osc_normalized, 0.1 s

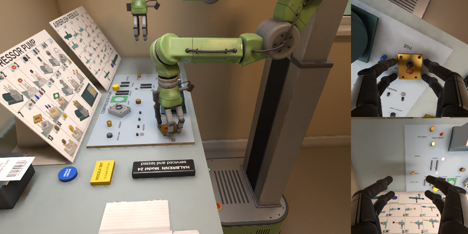R 489 -255 1010, 0 -1 -100, -2 100 -1, 69, tips 19 -43 146, 18 42 145, -18 42 145, -18 -43 145. L 380 211 829, 0 0 -100, -40 92 0, 56, tips 19 36 147, 18 -35 146, -18 -35 146, -18 36 146. Base. Camera 390 846 1278, -4 -83 -55, -100 5 0

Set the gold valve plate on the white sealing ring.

[0.000, 0.000, 0.000, 0.000, 0.000, 0.000, -0.10, 0.000, 0.000, 0.000, 0.000, 0.000, 0.000, 0.000, 0.000, 0.000, 0.000, 0.000, 0.000, 0.000, 0.000, 0.000, 0.000, 0.000, 0.000, 0.21, 0.000, -0.031, 0.000, 0.000, 0.035, 0.001, 0.000, 0.032, 0.001, 0.000, -0.028, 0.001, 0.000, 0.000, 0.000]
